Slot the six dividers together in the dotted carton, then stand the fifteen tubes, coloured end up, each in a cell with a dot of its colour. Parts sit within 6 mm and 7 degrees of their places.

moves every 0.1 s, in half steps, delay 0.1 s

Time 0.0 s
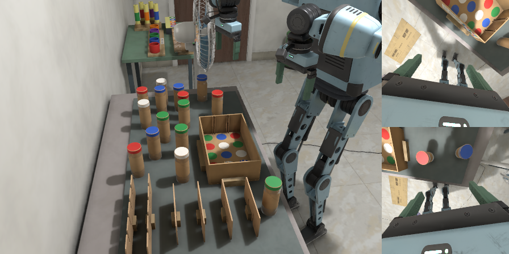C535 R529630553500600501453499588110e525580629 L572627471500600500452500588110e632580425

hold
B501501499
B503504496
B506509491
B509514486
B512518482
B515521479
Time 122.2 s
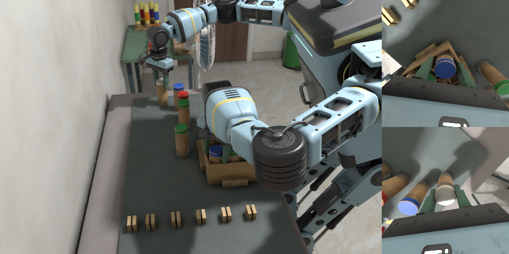C535 R462667557500600501423500564043e531595587 L512666440500600500423500563058e536604367

R500484500500500500495 L500484500
R500464500 L500466500
R500434500 L496440502e496464502
R503408500 L489422506
R505396497e507446504 L464424517
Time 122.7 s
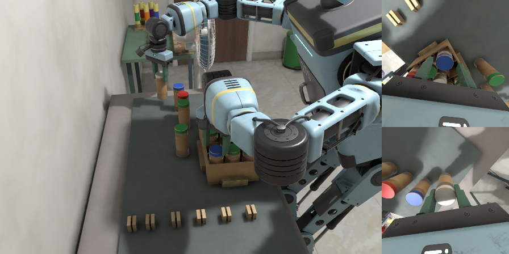C535 R462659557500600501423500564043e531592588 L512659440500600500422500563058e536599367

R512398489 L438442526
R526408470 L417464535
R544424448 L411488536
R557444433 L415500535
R564462423e506474500 L427506530
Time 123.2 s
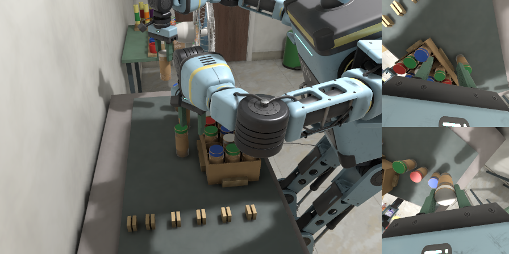C535 R469631549500600501423499564043e534579590 L492645449501600500422500563058e528593379

R569478420e503480497 L450514521
R570488418e499480492 L472518511
R572494417 L489516504
R573498415 L497510500
R572500417
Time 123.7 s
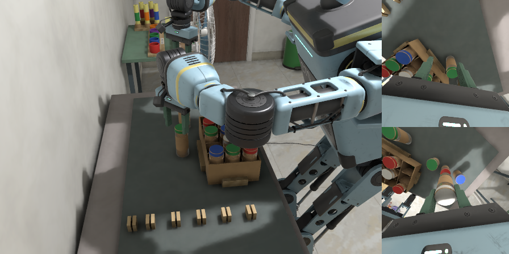C535 R488626526500600501423499564043e534573588 L483649453500600500423500563058e524595388

R569502417
R569502417e483482459
R572502417
R572498417498500499500
R570500418 L500502500
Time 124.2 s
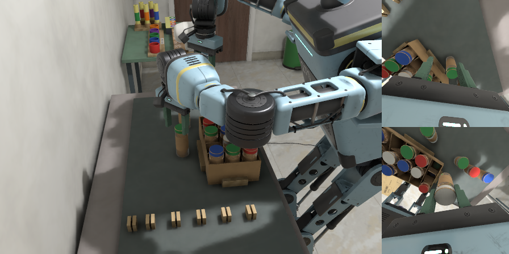C535 R508627503500600501423499564043e530569578 L483649453500600500422500563058e524595388

R570500418
R570500418e483482425
R572500417e488480421 L500500500
R570502418e491482421
R561510429e493492425
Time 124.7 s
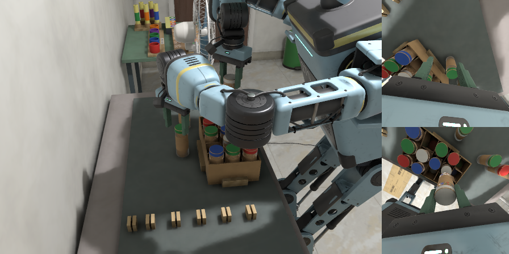C535 R527627480500600501423499564043e524565558 L483649453500600500422500563058e524595388

R550522442e495500432
R530544465e493514457
R510558488e491522479
R501554498 Le500496500
R499538502
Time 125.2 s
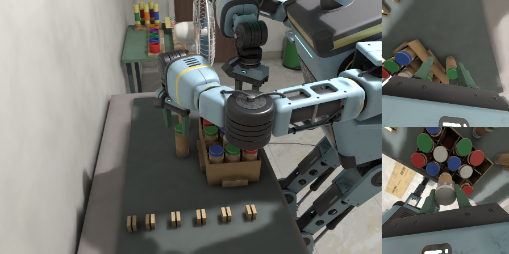C535 R536637469500600501423500564043e522567543 L483650453500600500422500563058e524595388

R500526500
R500518500
hold
R500500500
hold
hold
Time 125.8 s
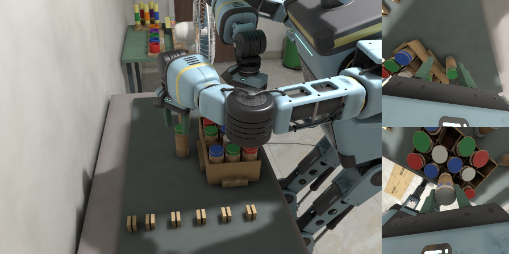C535 R536642469500600501423500564043e522569543 L483649453500600500422500563058e524594388

R498510499
R496522499
R497530500
R500536500
R500550500
